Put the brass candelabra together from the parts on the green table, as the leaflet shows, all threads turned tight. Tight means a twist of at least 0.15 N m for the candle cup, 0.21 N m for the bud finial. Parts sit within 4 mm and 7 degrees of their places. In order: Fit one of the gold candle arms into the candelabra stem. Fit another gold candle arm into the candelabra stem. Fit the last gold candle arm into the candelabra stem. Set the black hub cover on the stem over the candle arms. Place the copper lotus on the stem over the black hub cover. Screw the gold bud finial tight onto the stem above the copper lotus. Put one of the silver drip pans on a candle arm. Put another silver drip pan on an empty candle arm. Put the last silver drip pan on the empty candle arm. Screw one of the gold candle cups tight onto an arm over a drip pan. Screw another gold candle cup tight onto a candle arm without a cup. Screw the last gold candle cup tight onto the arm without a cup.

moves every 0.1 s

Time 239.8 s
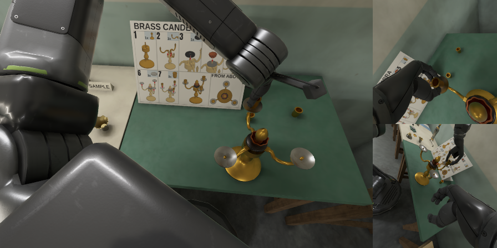C559 R602601263500600500432500573034t514523624i524571625m507571625r490540566l479539559e624551171 L543603327499600500437499423019t515469624i523433625m506437624r490458557l478459552e465521338 E535557

L499499500500556500500t501488497r500499498l500499498
L499499500500549499500e464502501
L499499499499539499500e481492496
L499499499499533500500
L499499499499531500500
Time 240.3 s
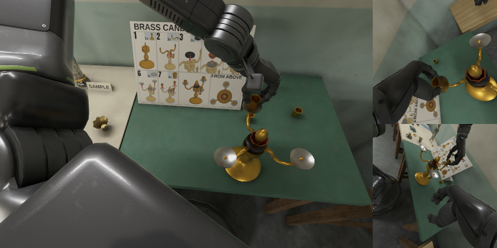C559 R602602263500600500432500573034t514523624i524571625m507571625r490540566l479539559e624551170 L543604328499600501401499484019t514468624i523433625m506436624r490458556l478458551e451520339 E535557

L500499500499530500500e491516506
L500499500500529500500e489534512
L499499499500530500500e489548515
L499499499500533500500e493552514
L499499499499539500500e504555512
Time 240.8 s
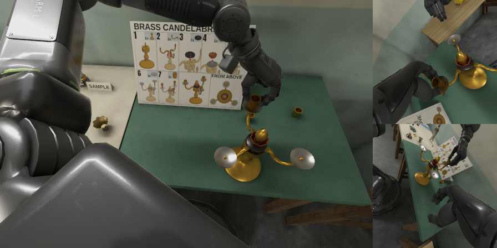C559 R602601263500600500432500573034t514523624i524571625m507571625r490540566l479539559e624551170 L543603328499600501404499529019t514469624i523433625m506436624r490458556l478458551e446536343 E535557

Re500500500 L499499500499546501500
L499499499499553500500e531531505
L500498499500557500500
L499500498500558500500
L499500498500559500500e554507495
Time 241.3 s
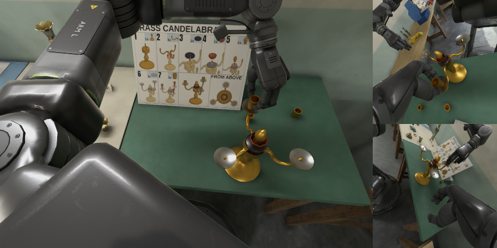C558 R602602263500600500432500573034t514523624i524571625m507571625r490540566l479539559e624550170 L544604328499600500468499595019t514468624i523433625m506436625r490458556l478458551e461551346 E535557

L499500498500560500500
L499500498500560501500e555494487
L498500498501559501500
L498499499501559501500e546486483
L498499499501558501500e540475481
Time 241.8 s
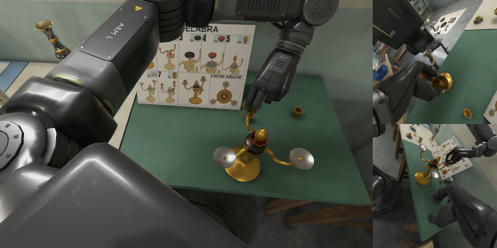C558 R602602263500600500432500573034t514523624i524571625m507571625r490540566l479539559e623550170 L544604327500600500554501584019t514469624i523433625m506437624r490458556l478458551e486550340 E535557

L497499499501558501500t502490498i500506499e534475482
L497499500501550500500t501496499i500503499m500501499
L497500500500539500500t500501500i499500500m500499500e514493492
L498499501500523500500i499499500
Lt500501500i500498500m500498500
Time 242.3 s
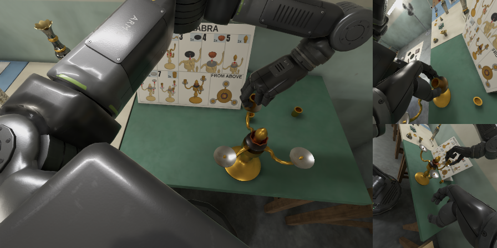C558 R602601263500600500432500573034t514523624i524571625m507571625r490540566l479539559e623550171 L544603327499600500597501524023t514472624i523432626m506436624r490458556l478458551e495542335 E535557

L499499501500502500500t500501500m500498500
hold
Li500501500
L499499499500496500500
L499499499500486500500
